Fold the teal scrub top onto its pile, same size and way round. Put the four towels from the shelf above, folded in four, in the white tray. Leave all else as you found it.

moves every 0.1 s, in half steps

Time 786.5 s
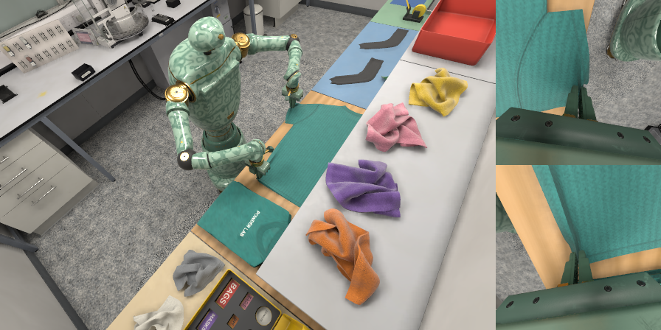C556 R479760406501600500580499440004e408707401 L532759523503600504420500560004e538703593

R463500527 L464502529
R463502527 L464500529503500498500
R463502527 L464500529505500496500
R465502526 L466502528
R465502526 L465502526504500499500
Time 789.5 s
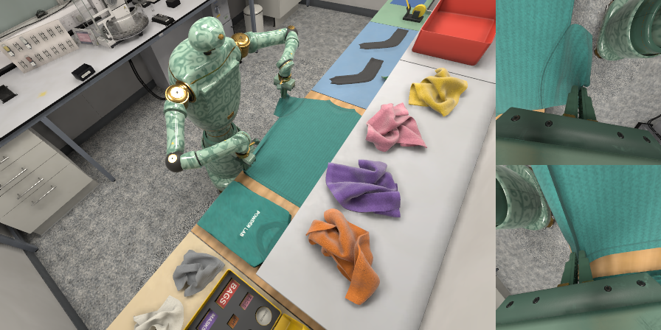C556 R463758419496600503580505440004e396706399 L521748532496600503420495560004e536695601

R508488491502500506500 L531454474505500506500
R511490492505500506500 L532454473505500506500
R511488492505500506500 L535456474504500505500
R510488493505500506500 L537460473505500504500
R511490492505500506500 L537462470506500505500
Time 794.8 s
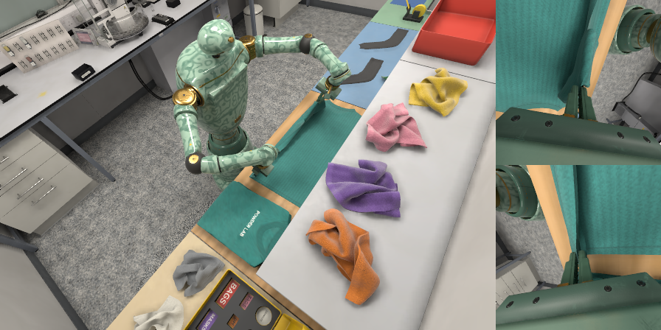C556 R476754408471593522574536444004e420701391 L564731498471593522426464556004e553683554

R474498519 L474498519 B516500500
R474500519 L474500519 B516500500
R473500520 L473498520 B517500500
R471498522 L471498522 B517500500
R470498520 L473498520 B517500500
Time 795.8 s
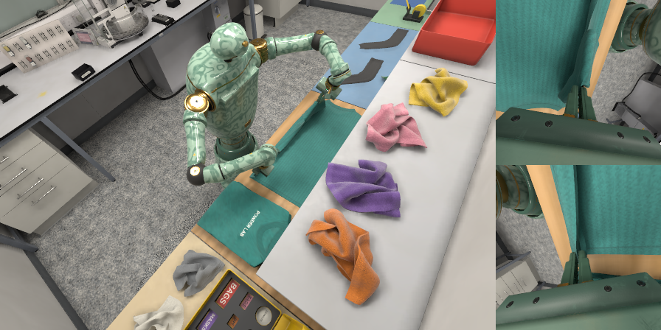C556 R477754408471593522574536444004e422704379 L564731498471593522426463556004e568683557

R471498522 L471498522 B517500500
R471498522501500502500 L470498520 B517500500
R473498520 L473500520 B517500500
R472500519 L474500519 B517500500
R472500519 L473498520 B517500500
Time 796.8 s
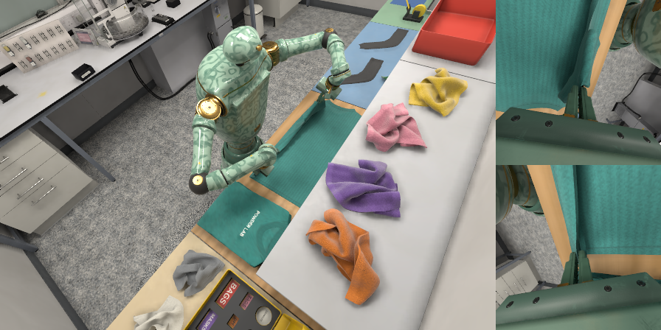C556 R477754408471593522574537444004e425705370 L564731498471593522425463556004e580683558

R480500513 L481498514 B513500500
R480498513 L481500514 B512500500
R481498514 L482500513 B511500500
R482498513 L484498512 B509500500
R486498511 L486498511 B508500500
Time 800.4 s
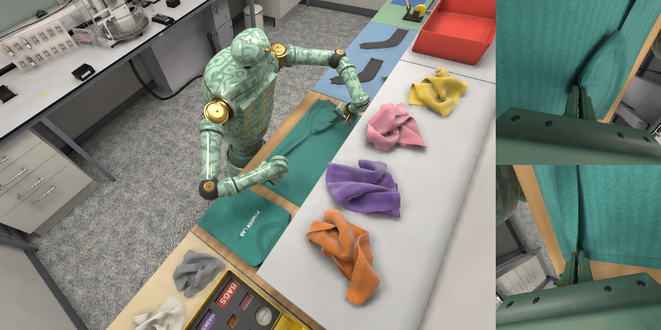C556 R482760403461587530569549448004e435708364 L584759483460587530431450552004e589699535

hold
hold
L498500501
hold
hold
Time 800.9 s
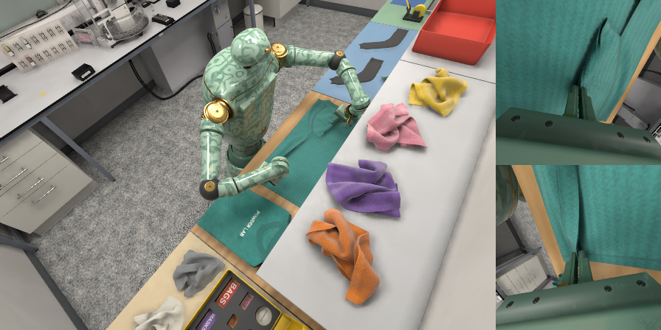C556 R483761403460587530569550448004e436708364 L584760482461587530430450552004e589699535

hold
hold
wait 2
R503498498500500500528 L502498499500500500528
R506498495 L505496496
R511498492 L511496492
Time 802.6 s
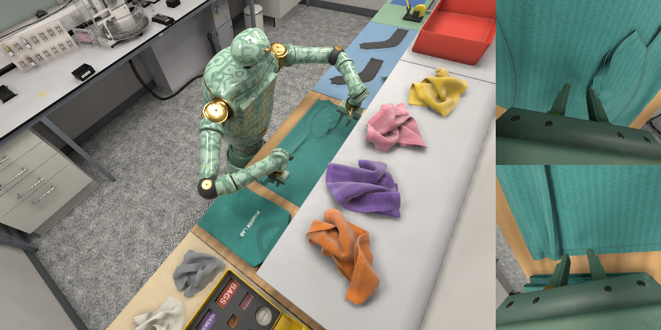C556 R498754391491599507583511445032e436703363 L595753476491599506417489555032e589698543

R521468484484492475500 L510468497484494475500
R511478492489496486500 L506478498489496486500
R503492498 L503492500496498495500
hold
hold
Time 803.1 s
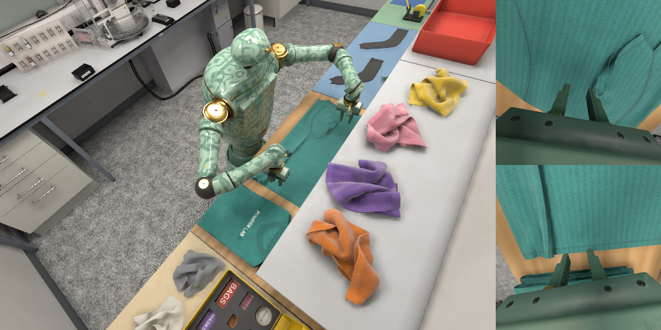C556 R500750389500600500585500447032e434701363 L596749475500600500415500553032e588696547

R516504491497502502500 L510504493488492501500
R533510478491504504500 L522508483476484501500
R544512472488504507500 L530510480471480502500
R542512473489504508500 L530508480471480502500
R540512473490504507500 L528508481470482500500
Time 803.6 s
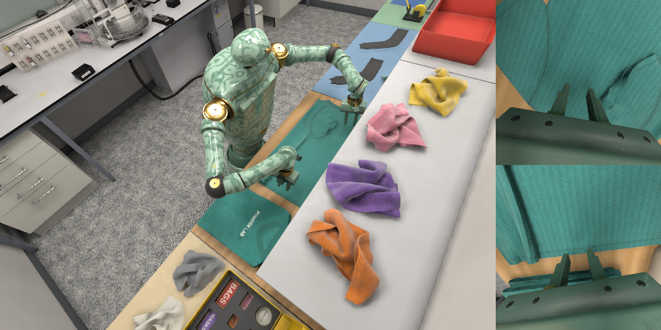C556 R509753384494600493583501444032e444701363 L602751471500598479408509539032e587700552

R540512473489504506500 L528508481470482500500
R541512475488504507500 L530508483468480501500
R542510473488504507500e554480505 L530506480468480501500
R541512472489504506500e552474506 L530506483471480502500
R541510472489504506500e550476507 L532506479471480502500
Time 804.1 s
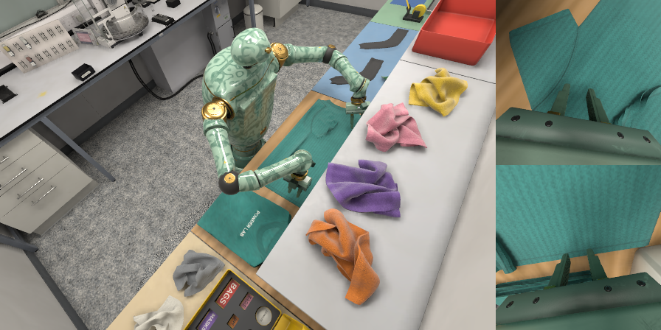C556 R520756376487598483581501441032e457698364 L611753465505589454403515518032e584705559

R540510473491504504500e547480510 L541506472477478502500
R541508472492502503500 L554508462484478505500
R542506469 L560508453489476506500
R540508470497500502500 L562510449492476509500
R540506470 L565508449492476509500
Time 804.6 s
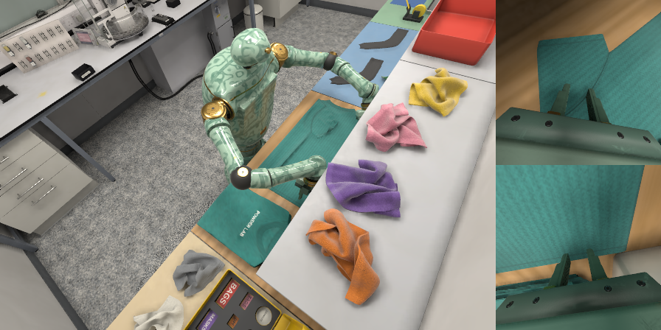C556 R530759369483596479580501439032e469695367 L624756456511583445401511498032e584710550

R540506470496500501500 L565506449490474507500
R540506470496500501500 L565508449492474506500
R540506470496498501500 L565508449493474508500
R540506470496498501500 L566506448493476508500
R538506471496500501500 L560506453493478508500
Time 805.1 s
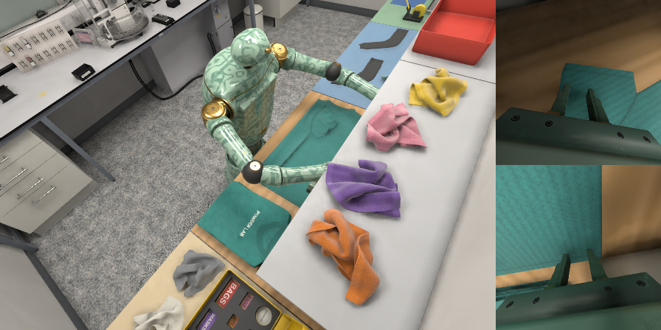C556 R541761361482595476580500440032e480696373 L642758442517580442403502475032e585711529

R524502482 L537502470495484504500
hold
R498498501
L497498500
hold
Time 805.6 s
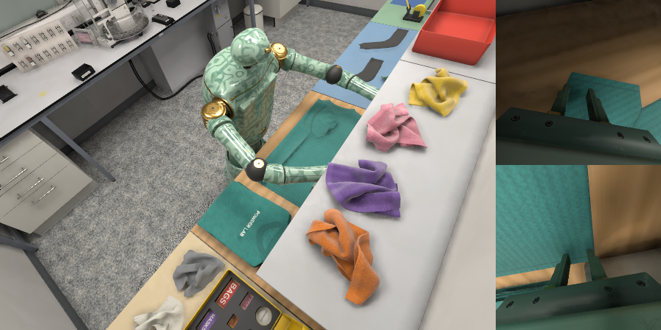C556 R544761358481595475580500440032e483696375 L646758438519579442405500469032e584710522

hold
hold
R500498500 L499498498
hold
R500500500
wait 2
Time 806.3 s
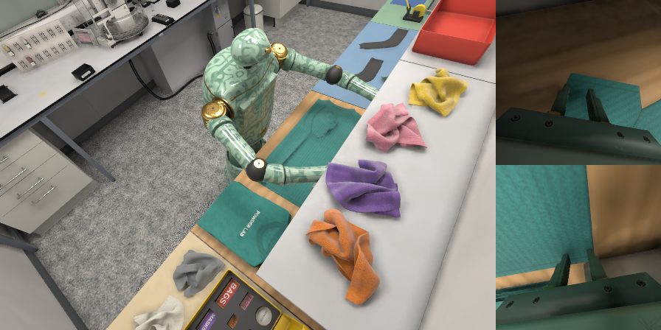C556 R544761358481595475580500440032e483696375 L646758438519579442405500469032e584710521

R500504500 L500504500
R500508497 L500512497
R500510497 L502516496
R502510499 L502514493
R502510499 L502514493
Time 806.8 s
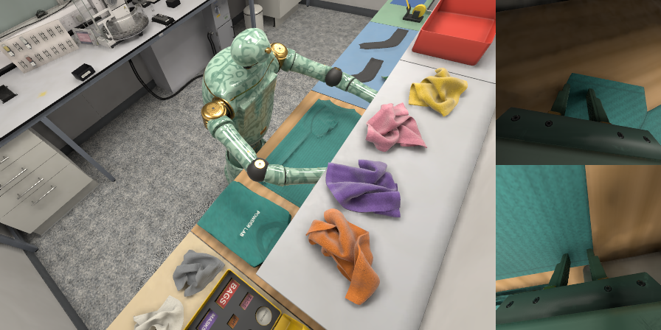C556 R544763358481595475580500440032e484697376 L647761437519579442405500469032e583711518

R500508497 L502512496
R499506498 L502510499
hold
hold
hold
R496506501500500500490 L496510498503500500490
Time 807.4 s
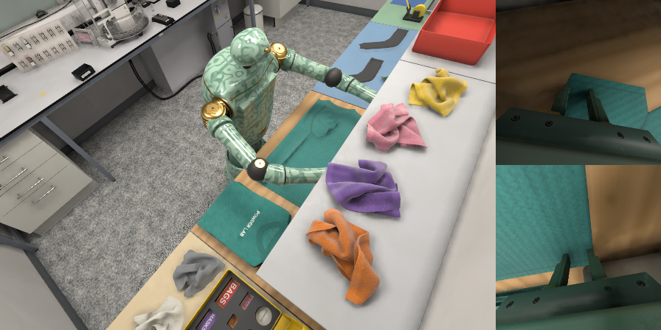C556 R545764358482595475580500440032e484698376 L647762436519578441405500469032e583711516

R491506504500500500490 L489510496503500500490
R489506506500500500490 L488508497502500499490
R489506506501500502490 L488508497500500500490
R492506503501500502494 L494508499500500500493
R496506501500500500494 L497508500503500500494
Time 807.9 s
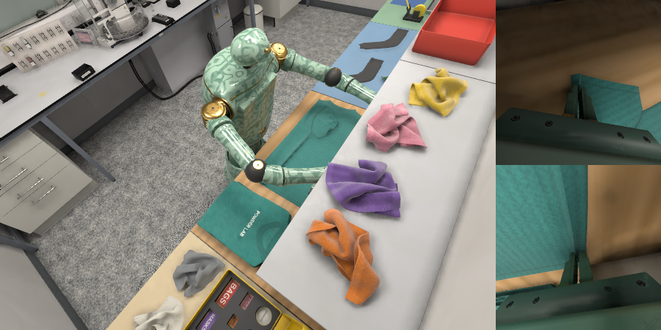C556 R543764359482595476580500440005e482697375 L645762435520578441405500469005e583712519

L498508501503500500500
hold
hold
hold
R492492503495500494500 L493484510493496498500
R486480508489500486500e462482473 L483462518486492495500
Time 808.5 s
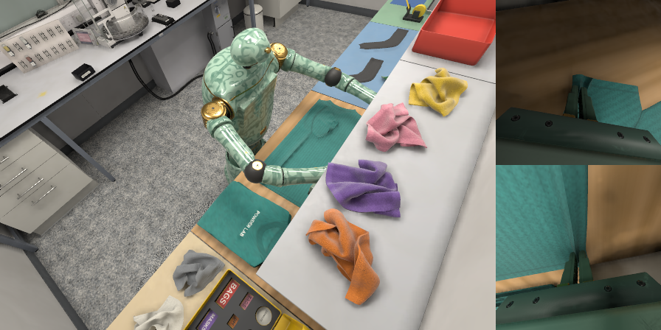C556 R543764359482595475580499440005e481697373 L645762435520578441405500468004e583713522

R484472512488500484500e457478472 L469448526485490494500
R482474513492500486500e464482479 L460450530488490494500
R484482512495500486500e466488481 L458458531489490496500
R486482511495500486500 L460460530489492496500
R484482512498500487500 L459462533495498494500
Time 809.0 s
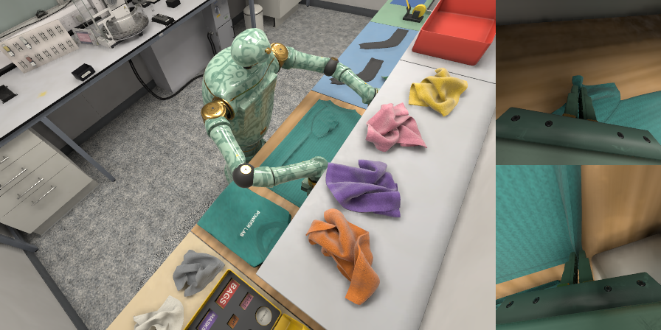C556 R539758362496594467579483441005e470693367 L636750442529570435409501460004e584713544

R482482513498498487500 L459458533500504490500
R482484513499498488500 L458460534506508488500
R482484513499498488500 L458462534509512486500
R482484513500498487500 L459462533512514483500
R482486513500498487500 L459462533514514485500
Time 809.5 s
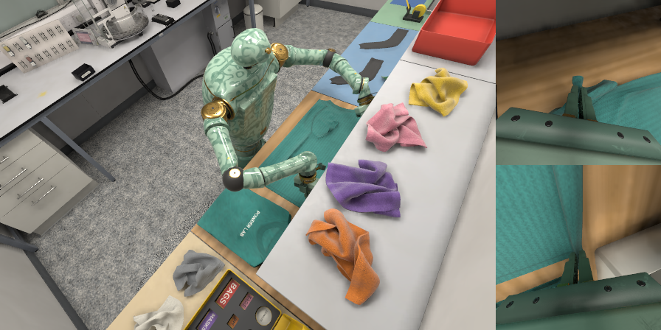C556 R535754365507593465577472442005e461692364 L625740451533568435407512465004e584708557

R484488512501500492500 L464468529516518485500
R487490510501500494500 L469474526521522484500
R489492508502498496500 L471478524524522485500
R487492510502498496500 L470476523525522486500
R487492510504498495500 L472476523525522486500
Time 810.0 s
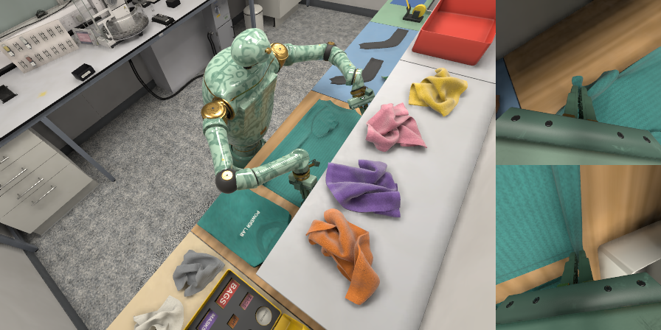C556 R531751368514593466576468443005e455692362 L616733458533574442406530485004e584702561

R487492510504498495500 L472476523524522485500
R487492510502498496500 L471478522522522486500
R487492510502498496500 L470480523523524488500
R487496510502498496500 L472486523524524492500
R487498510502500496500 L472492523524524495500
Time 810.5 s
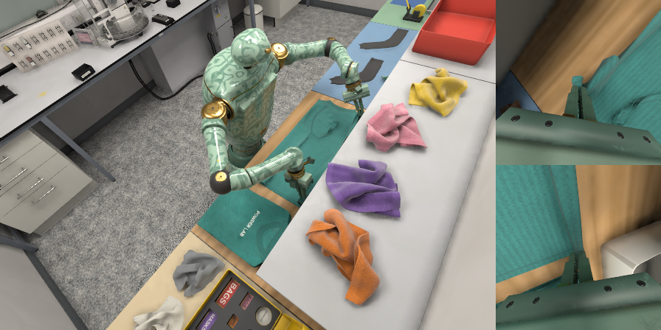C556 R528749370519593469575466444005e450692362 L609727464532581451410542512004e585696562

R489500508502500496500 L471496522524526495500
R489500508502498496500 L472496523525526496500
R487500510504498495500 L472494523523524498500
R487500510504498495500 L471494522522524496500
R487500510501498494500 L471496524524526495500
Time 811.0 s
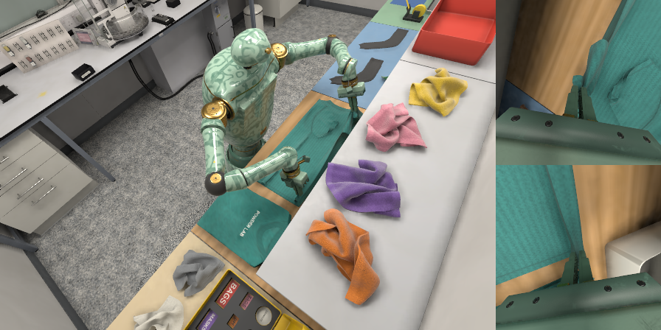C556 R525749373524593471574464444005e445693361 L601726471525590464419540543004e585693561

R487500510501498494500 L471500524523528498500
R486502511504498495500 L468508527522528499500
R486504511504498495500 L465514526520528500500
R486506511502498493500 L464518529520528503500
R484506512502498493500 L463520530520528503500
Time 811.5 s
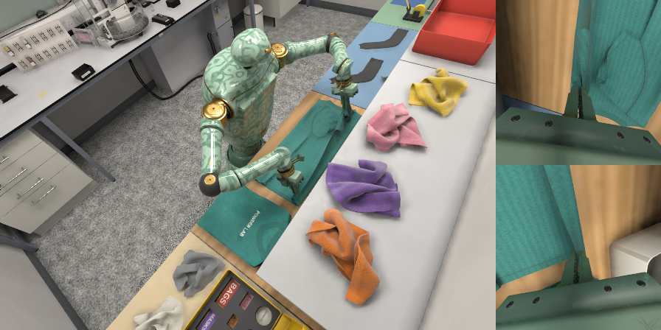C556 R521750375529592474573461445005e439694361 L592729478518595477434530569004e585691562

R485506514504498495500 L463522530518530501500
R485506514502498496500 L462524529518530501500
R484510512499498496500 L463532530518530504500
R483514510 L463540530515530504500
R482514513498500497500 L461544531514532505500
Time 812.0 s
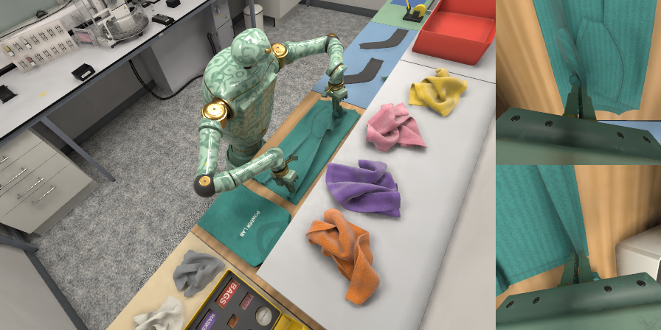C556 R518752378533591475573458445005e434696362 L584736485512598487453517587004e584693564

R482514513 L461546531514532505500
R484514512499500498500 L463546530512530506500
R484516512499500498500 L464548529511528504500
R484518512 L466548528508524504500
R486518511 L468550527505522504500
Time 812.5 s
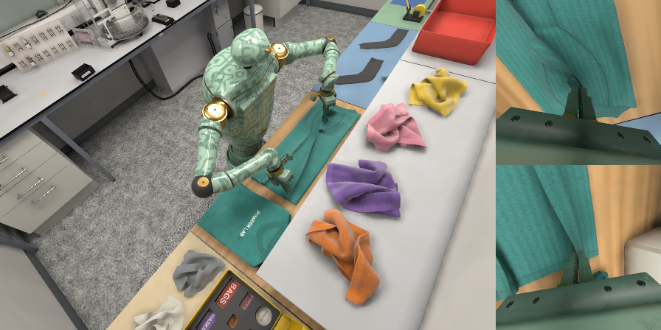C556 R513757382535590474572456446005e431698362 L573750493506600496480505598004e582698567

R488518511 L469552526505522504500
R488516511 L471548524505522504500
R492510506 L482530516502514503500
hold
hold
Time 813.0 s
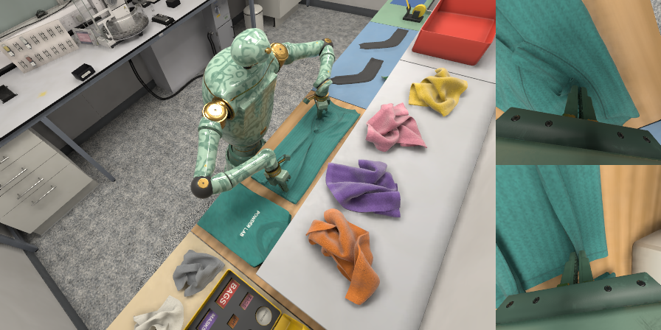C556 R511761384535590474572456446005e430699362 L568759498503600498495502600004e580702570

hold
hold
hold
hold
L500500503
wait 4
R502498499 L508498494
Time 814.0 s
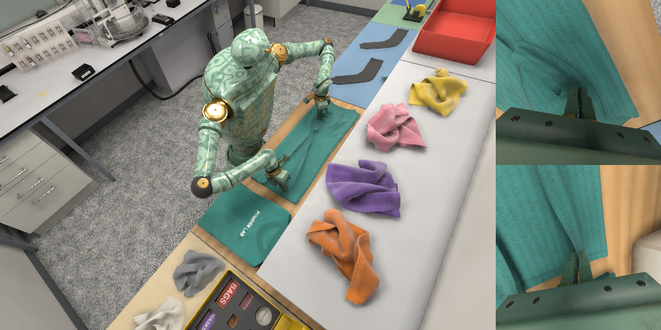C556 R511761384535590474572457446005e430699362 L568759498503600498494503600004e580702571

R505498496 L516496488
R508498494 L521494484
R508500494 L519494486
L513496490
hold
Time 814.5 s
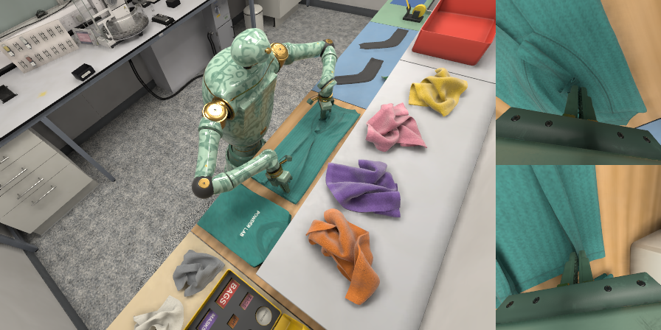C556 R513760383535590474572457446005e431699362 L572758495502600498494502600004e581702568

hold
hold
hold
R497498502500500500527 L494502505500500500528
R492498506 L487502510
R490498507 L484502512
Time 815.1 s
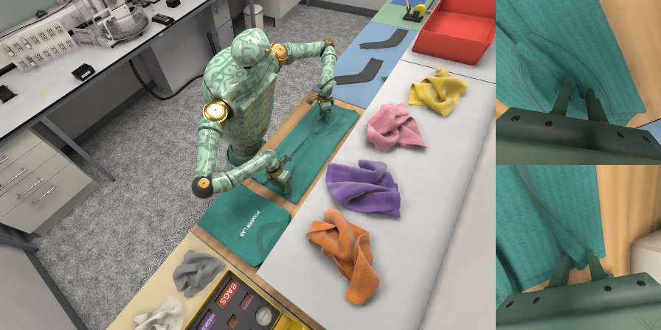C556 R512760383535590474572457446032e431699362 L571759496503600498494502600032e581702569

R490500507 L486502511
R486500511504500505500 L485502514
R479500516507500510500 L485502516
R473498520512500516500 L484500519
R467498522516500521500 L486496518
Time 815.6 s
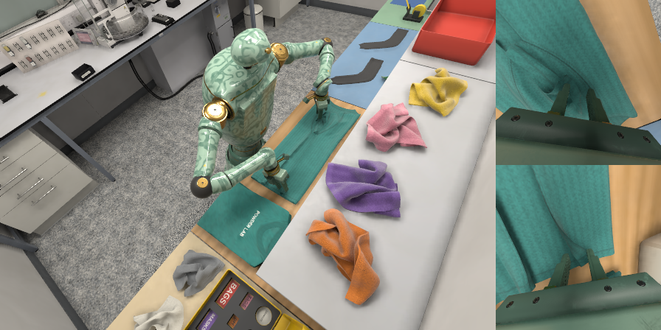C556 R508761386530592477574462444032e430699362 L568759499503600498494503600032e579701572

R469484518515494524500 L493478508501496502500
R472468516516490525500 L500460493502490503500
R472458513515486524500 L504450479502484503500
R472458509511482522500 L504450469502480503500
R470464503506478515500 L500458453501474502500
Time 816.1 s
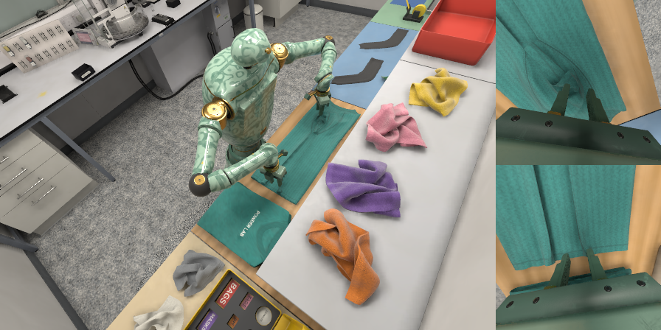C556 R500753391510599493585488449032e430693362 L567750497501600499484501599032e582697568

R470470497504474509500 L497468440501470502500
R471472494505472506500 L496472431500468500500
R472472493505472506500 L496472431500466500500
R471472494503472508500 L494472432500466500500
R471472494502472506500 L494472432500468500500
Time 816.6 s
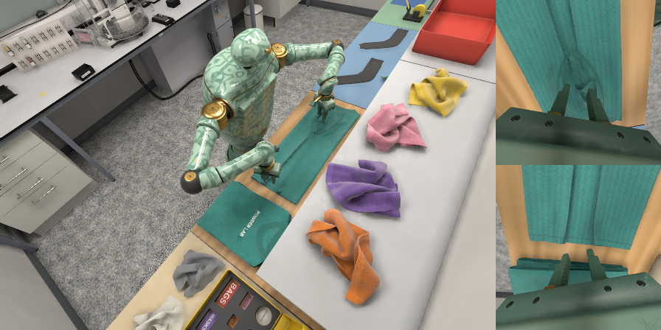C556 R492745389504600498596496471032e424688362 L566742480500600500456500590032e589693548

R471472494502472506500 L496472431499468498500
R472474493502476506500 L495474436499470498500
R482482496501484504500 L497482460499480498500
R494492499501494502500 L498494487
hold
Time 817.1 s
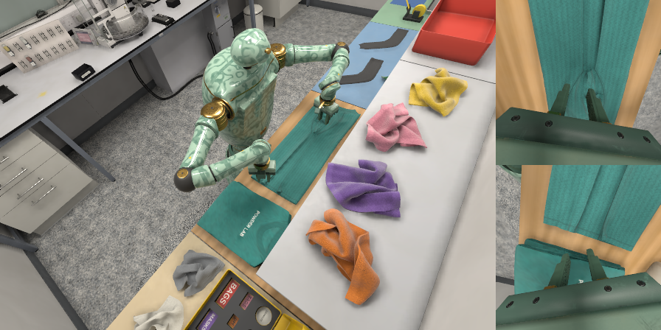C556 R487740388500600500599500488032e419686363 L565737467501600501438500579032e590688534

L498500501498500501500
B500500499
B499500492
R498500501 B496500480
B493500465
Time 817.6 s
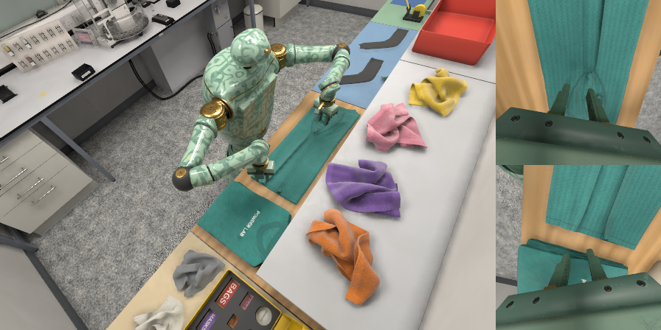C556 R484740388500600500599500485032e415686365 L564737465500600500440500580032e590688532

B491499452
L498498501 B489499441
B488499433
B487500427
B486500425
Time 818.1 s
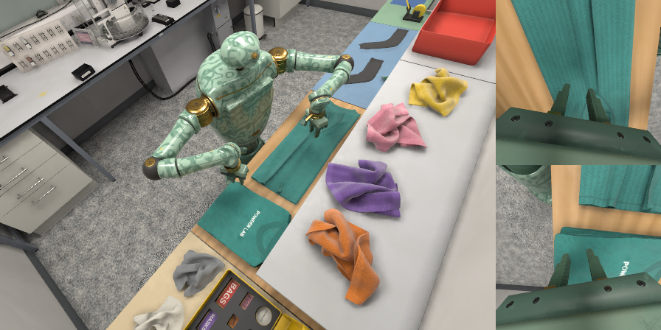C556 R453740388500600500593500464032e381686381 L548737446500600500459500591032e589688505

B486500426
B487499431
B489499438
B491500448
B493500461
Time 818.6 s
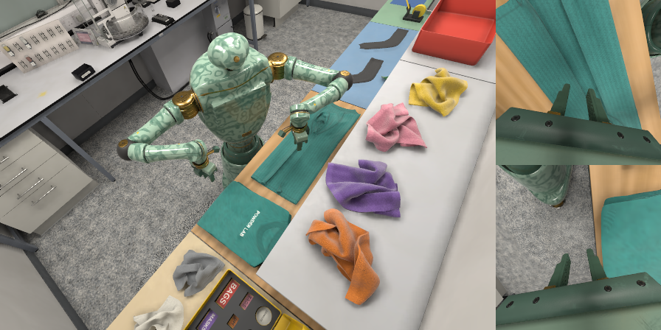C556 R421740396500600500582500443032e350686406 L527737429500600500482500598032e581688477

B495500475
hold
hold
hold
hold
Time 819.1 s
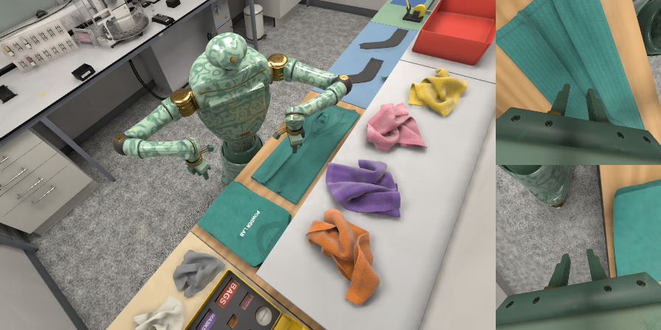C556 R416740399500600500579500439032e345686412 L523737427500600500486500599032e579688473

hold
R518504504500514500503 L498506487500506500503
R536510508500528500500 L498512471500514500500
R544514509500532500500 L500516463500518500500
R544514509500532500500 L497516462500518500500
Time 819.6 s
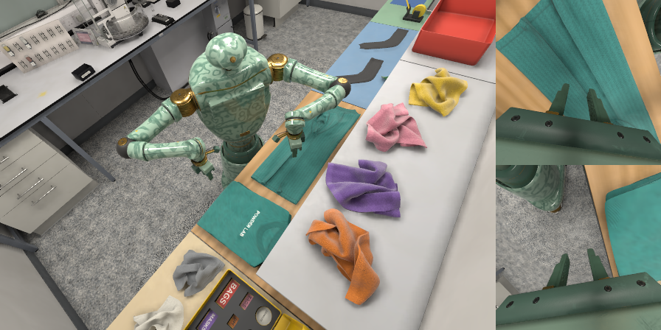C556 R422742400500600500569500428035e350687407 L523739422500600500495500600035e577691470

R543512511500534500500 L497514465500516500500
R544512509500534500500 L497514465499516498500
R544512509500534500500 L498514464499516498500
R544512509500532500500 L498514464498518501500
R543512508500532500500 L495514464498518501500
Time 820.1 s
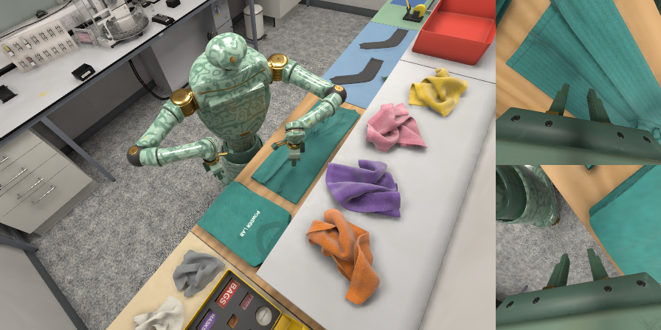C556 R432745402500600500546501411035e362692399 L522743413500600500508500600035e572695464

R542512509499534498500 L497516465500516500500
R543514511499534498500 L497514465500516500500
R544514509500532500500 L497514465500518500500
R544512509500532500500 L498516464499516498500
R544512509500534500500 L498516464497516500500
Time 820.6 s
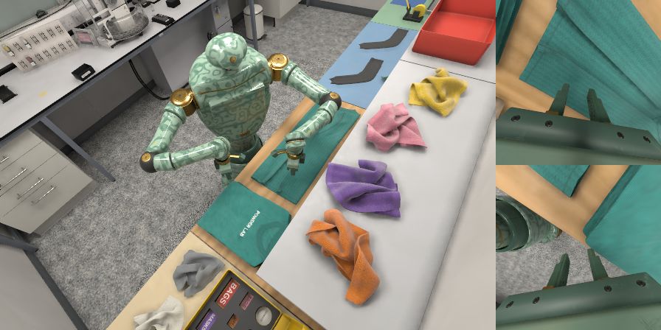C556 R445749404500600500514500401035e374697394 L521747403500600501526499597035e566700459

R542512509500534500500 L497514465498516501500
R543512511500532500500 L497514465500518500500
R544512509499532498500 L498514464499518498500
R544514509499532498500 L497514465499516498500
R543512508500534500500 L497514465498516501500
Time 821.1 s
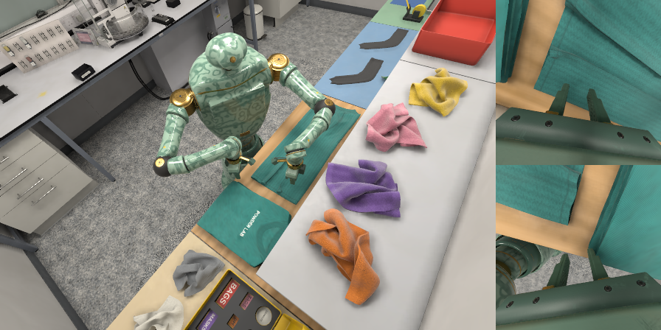C556 R456753406500600500487500401035e387703391 L521751394500600500539500592035e559704454

R542512509500534500500 L497514465498516501500
R544512509500532500500 L498514464500516500500
R544512509500532500500 L495514464499518498500
R544512509500532500500 L497514465499518498500
R543514511499534498500 L497514465500516500500
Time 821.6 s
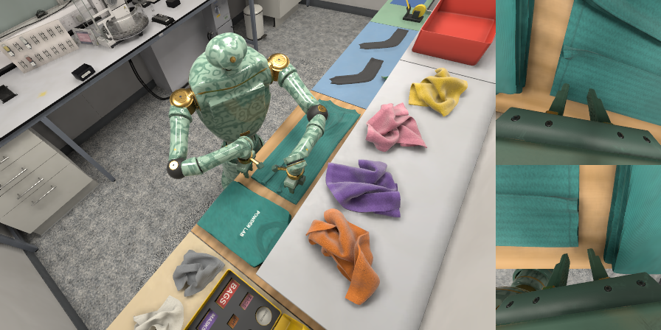C556 R469757408500600501455501411035e399708392 L520755383500600501554499584035e550706448

R543512511499534498500e544506502 L497514462498516501500
R539512509500530500500e543494501 L497514465497516500500
R526506505500518500500 L499508478
hold
hold
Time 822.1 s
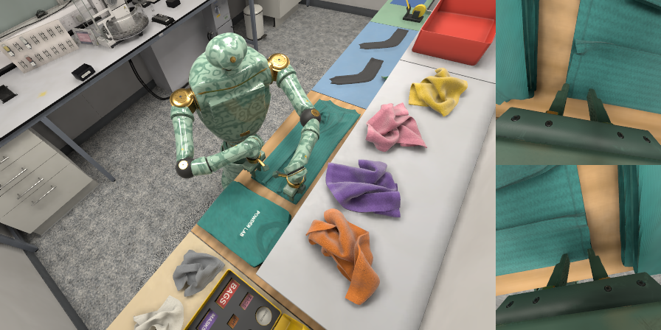C556 R477759410500600501437500422035e407709392 L519758376500600500562500578035e543707445

L500498503500500500500
hold
hold
R499506498 L499506498
R499514498 L498514497
R499518498 L498516497
